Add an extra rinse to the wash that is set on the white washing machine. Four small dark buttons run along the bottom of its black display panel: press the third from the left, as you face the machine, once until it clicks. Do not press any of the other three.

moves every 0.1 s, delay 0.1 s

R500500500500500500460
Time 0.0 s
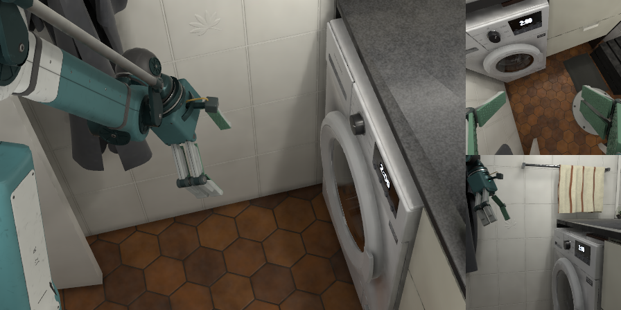C554 R469825483541591494482502402164e418639394

R507500500501499499460
R517501500501498496460
R531502499502496494500
R542502500503494491460
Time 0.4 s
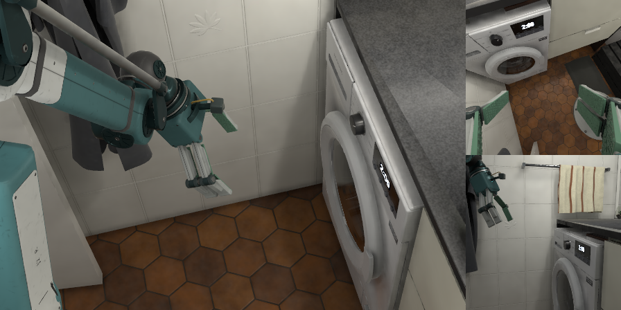C554 R474825483544590496484504401144e419639394

R550502498503492488460
R552502499502491486460
R554502499501492486460
R553502500501492486460
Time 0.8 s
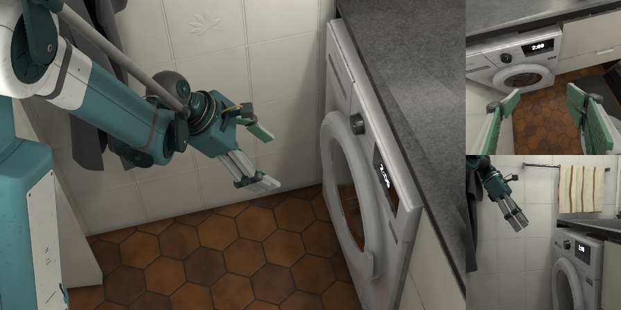C554 R496826483558581505497509400100e425641397

R553501499500492485460
R553501499499492485460
R552502499498492485460
R551502499497492485464
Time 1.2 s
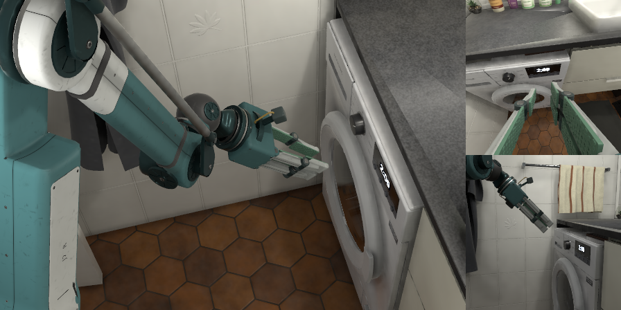C554 R520827482571569513511507401025e434646404

R543502499497493487500
R533501499497495490500
R519500499498498493500
hold
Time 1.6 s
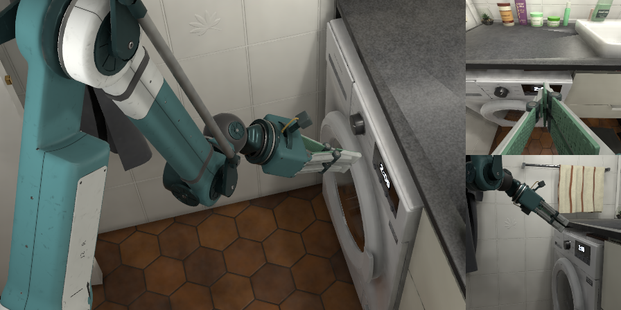C554 R537828482580558518522501402000e445653411

R501500500
R500500500500500499500
hold
R500500500
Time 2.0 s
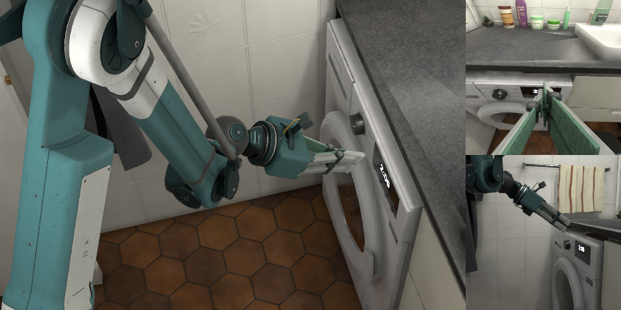C554 R538828482581556518522500402000e446654412

R501502500
R500507500e500507500
R500513500e499513499
R500519500e500519500
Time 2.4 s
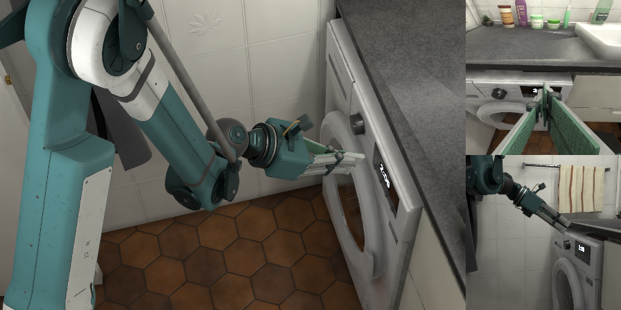C554 R538830482581556518522500402000e447656413

R500524500e501523503
R500524500e501523503
R500522500e501521501
R499519500e500518499
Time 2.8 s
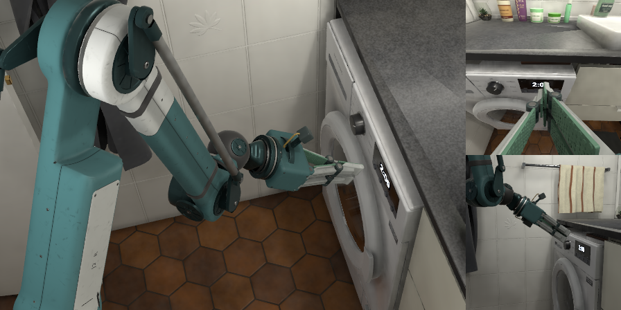C554 R538840482581556518522500402000e447665414

R500518500e499517499
R500516500e499516497
R500517500e499516497
R500516500e499516498
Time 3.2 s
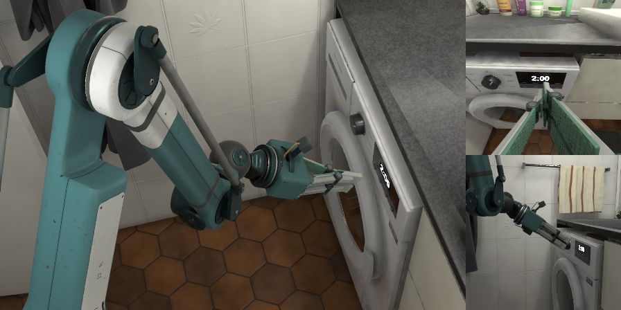C554 R538848482581556518522500402000e447673415

R500517500e499517498
R500518500e499518497
R500517500e499517497
R500517500e499517498
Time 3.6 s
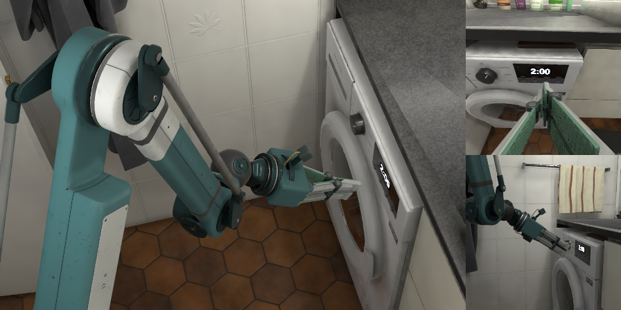C554 R538856482581556518522500402000e447681414

R500517500e499517498
R500516500e499516497
R500512500e497513493
Re497507493
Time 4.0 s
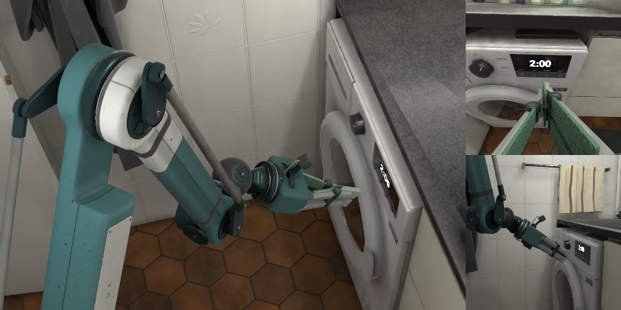C554 R538863482581556518522500402000e447688414

hold
hold
hold
R500501500
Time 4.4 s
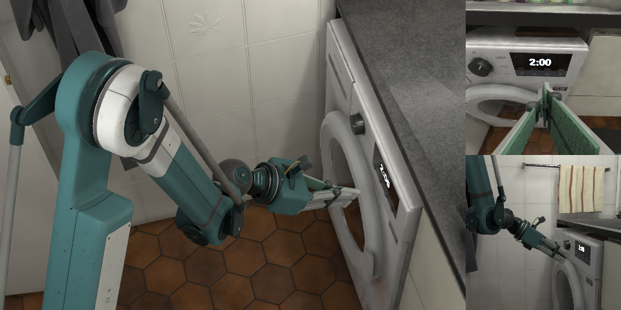C554 R538864482581556518522500402000e446690412

R501502500
R505505500
R511508501
R518511502
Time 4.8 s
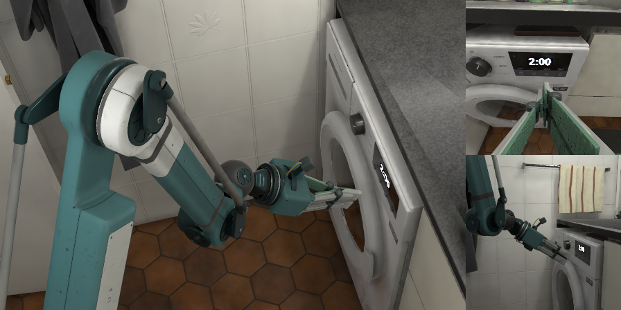C554 R539865482581556518522500402000e447691413

R522512503
R522510504
R518506503
R513503502
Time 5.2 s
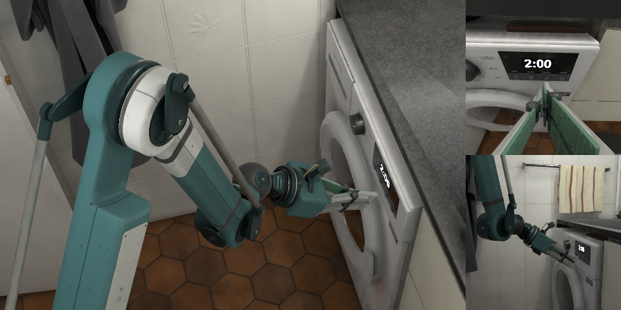C554 R549870483581556518522500402000e454695416

R510501502
R507500502
R506500501
hold
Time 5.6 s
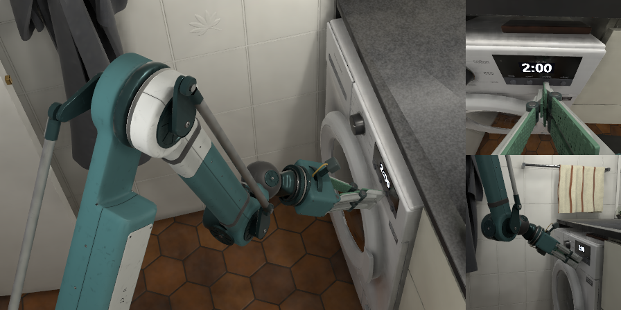C554 R553870484581556518522500402000e456697416

hold
R495499499
R487498497500500500535
R477494495
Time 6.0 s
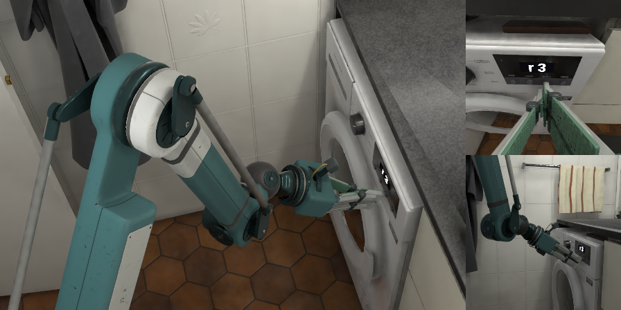C554 R551870484581556518522500402000e456696416

R469489493500500500540
R463482492500500500540
R464477492500500500540
R473479494500500500540
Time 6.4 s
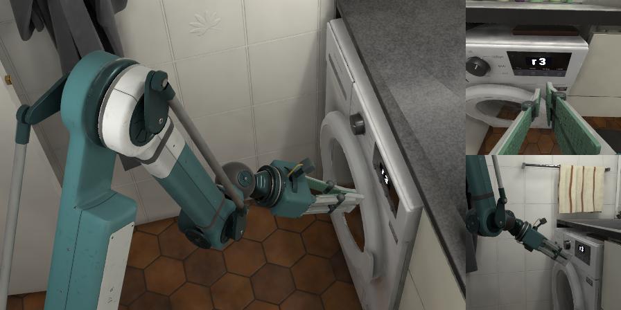C554 R537864481581556518522500402023e448691413

R482485495500500500537
R491493498
R498498500500500500500
R501501501
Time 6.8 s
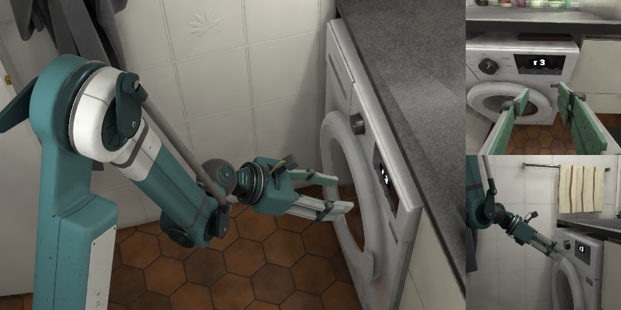C554 R530858479581556518522500402070e440685407

hold
hold
hold
hold
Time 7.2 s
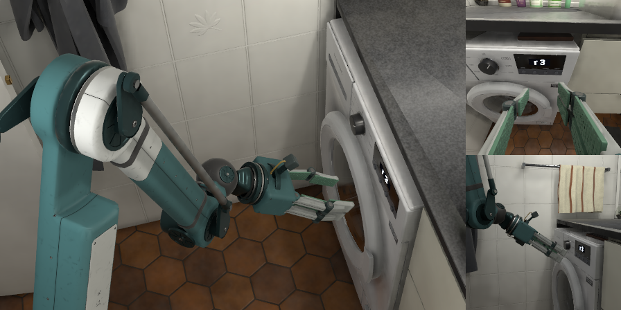C554 R530858479581556518522500402070e440685407

hold
hold
hold
hold
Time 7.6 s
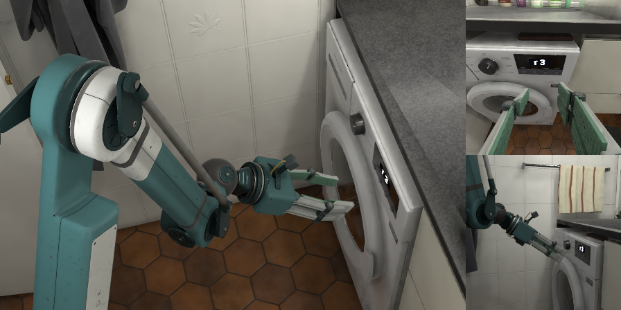C554 R530858479581556518522500402070e440685407

hold
hold
hold
hold
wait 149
done
